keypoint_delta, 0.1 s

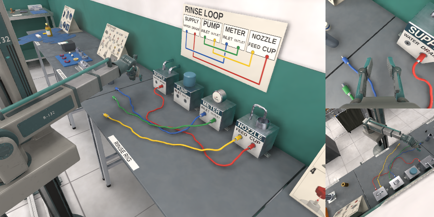R -166 610 1237, 10 74 67, 99 0 -14, 38. Base. Camera 726, 0 56 83, 100 0 0

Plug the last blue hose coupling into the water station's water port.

R484506508450499484450500519 B500500500
